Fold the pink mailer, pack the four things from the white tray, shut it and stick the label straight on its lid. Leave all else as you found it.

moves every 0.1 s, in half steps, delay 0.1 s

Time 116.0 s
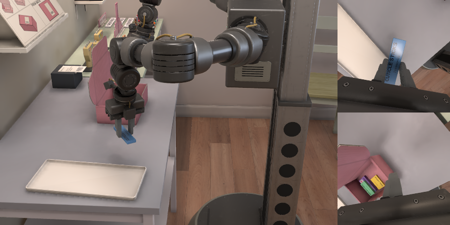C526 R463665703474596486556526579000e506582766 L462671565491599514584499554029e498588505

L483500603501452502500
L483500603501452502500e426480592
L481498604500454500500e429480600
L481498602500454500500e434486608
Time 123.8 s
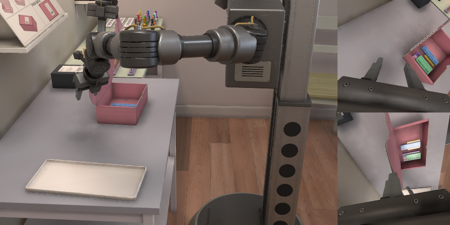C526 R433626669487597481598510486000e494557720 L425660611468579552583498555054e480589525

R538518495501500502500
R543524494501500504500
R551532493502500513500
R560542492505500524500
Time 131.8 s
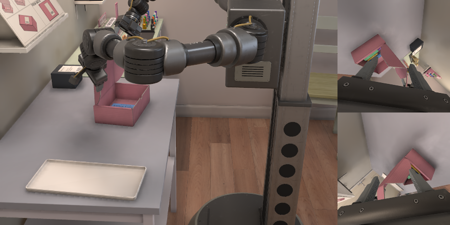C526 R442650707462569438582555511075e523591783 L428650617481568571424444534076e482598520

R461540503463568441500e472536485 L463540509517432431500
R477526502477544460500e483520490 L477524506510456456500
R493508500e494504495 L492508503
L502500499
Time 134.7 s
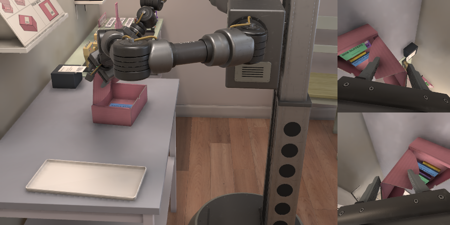C526 R446654686439567457571570508068e510591773 L434654637464567565440430539068e475600531

R566536485499500496500 L563532485500500497500
R570546487495500479500 L566542482496500481500
R573550489491500460500 L568546479492500461500e502492499
R567550494488500449500 L561546479490500451500
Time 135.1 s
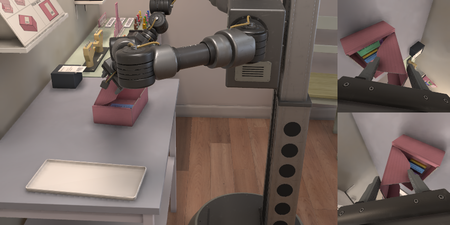C526 R459661683445571456577564507068e510593773 L447661633470571564434436540068e477602528

R559548497489500447500 L552542480487500448500
R548544498487500448500 L542540483487500448500
R536536499489500454508 L531536485488502455508
R516514513495500479500e509498509 L509516479495502479500
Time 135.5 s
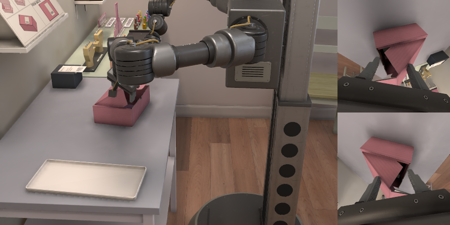C526 R471670682474582449595532503067e510596773 L458670629498581558416467544069e475602531

R498490528502500506500 L488492472502500506500
R494478536505500521500 L477480467504498519500
R494478536505500521500 L478478472503500522500
R495486523505500514500 L484486484
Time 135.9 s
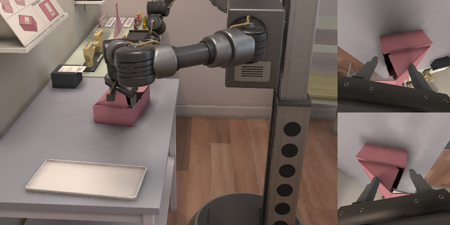C526 R471668689470581450593537503075e516594778 L455668623494581559418462544076e479601525

L492496496501500504500
hold
hold
hold
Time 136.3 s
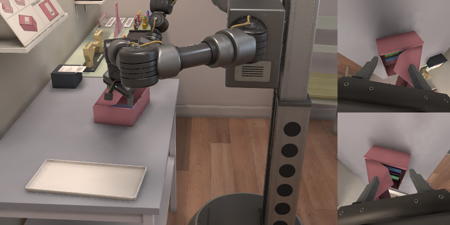C526 R470668690468581451592539504075e517593779 L454668622493580559419461544076e480601524

hold
L501498502
R500498500
hold
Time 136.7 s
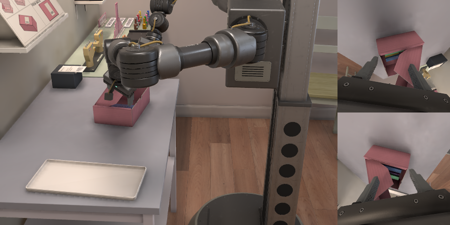C526 R470668690468581451592539504075e517593779 L454667622493580559419461544076e480601524

L503500500
hold
hold
R483516507494516475504 L498456497492486496476
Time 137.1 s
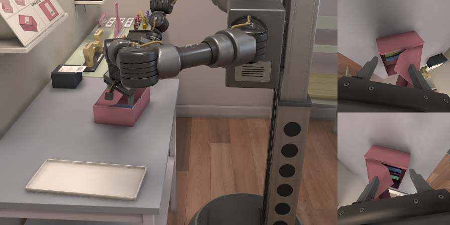C526 R471667690468581451592539504075e517593779 L454667623493580559419461544076e480601524

R466530512491534450500 L498414494486472490500e493422522
R461536508492538444500 L498394497482466488500e493400535
R467534499495532455500 L500402503479468488500e492400550
R478534483496520473500 L503418522474474491500
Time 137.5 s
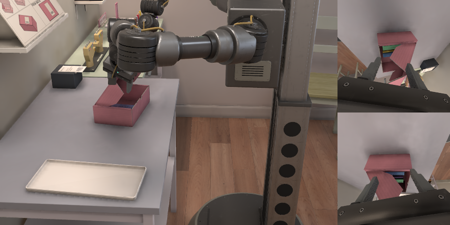C526 R463674691486586452598504479079e509594772 L454649622488588547409472529052e478583530

R486532473 L506440547471480494500
R493530480 L512466575468488493500
R498526494500500500500 L514480593467492494500e485422668
R500526500 L516490599466494497500e505418683
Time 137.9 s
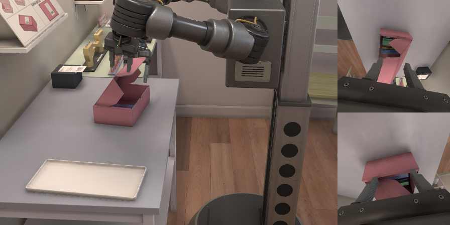C526 R462680687488587451597500476079e505599768 L456640636488596525405482524052e473567558

R501524502 L515490597467494499500e526424685
R503520500 L514506581472496498500e526458658
L507524559479498498500e517494618
L502544530489498498500e502518565
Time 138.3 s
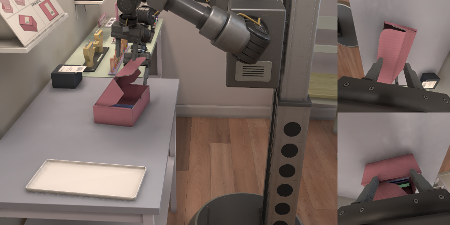C526 R461681687487586450597500476079e505600768 L459640652489599506404488524052e478557591

L504554509
L514554495
L521550492
L521548492
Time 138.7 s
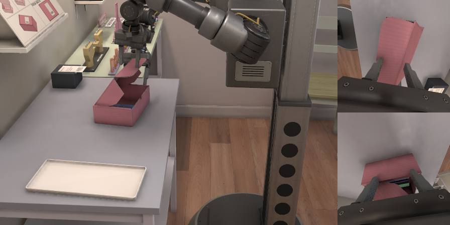C526 R461681687487586450597500476079e505600769 L462650654490599503403489524052e475563594

L518548494500500503500
L508538497503500515500
L497528500508502529500
L491522501510502535500
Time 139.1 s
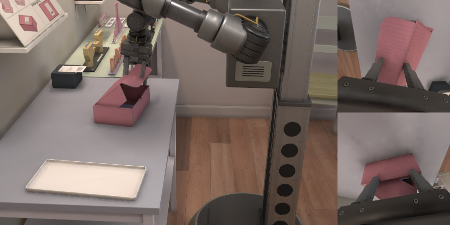C526 R461681687487586450597500476079e505600768 L465659653482598504405481523053e473567594

L487522502508500536500
L479526505507500527500
L473532507503500515500
L472538505500500500500e494524509
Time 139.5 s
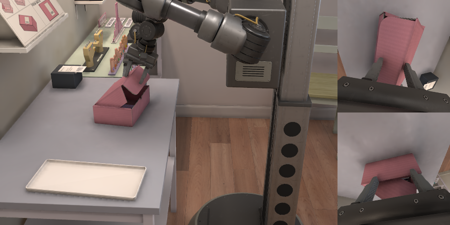C526 R461681687487586450597500476079e505600768 L463664653461592510411460522053e473570597

L476542505499500496505e492528506
L487540502501500509500
L500536500505500524500
L513526498504500519500
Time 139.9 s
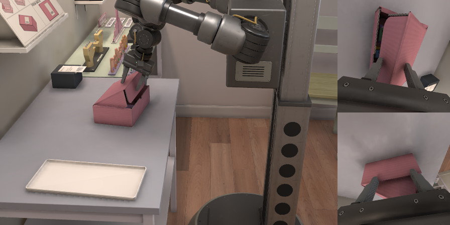C526 R461681687487586450597500476079e505600768 L460671654458590511413456522058e472576601

L519514496502500503500
L523504494496500483500
L529502492492500469500
L527512493491500463500
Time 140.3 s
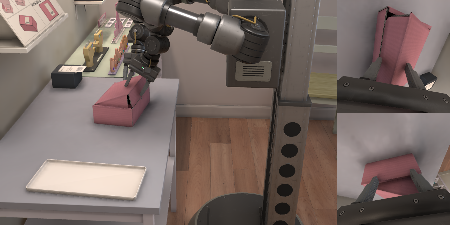C526 R461681687487586450597500476079e505600769 L464673653459591510412458522058e472576600

L523526494491500463500
L515536497494500475500
L509538499497500490500
L503532498
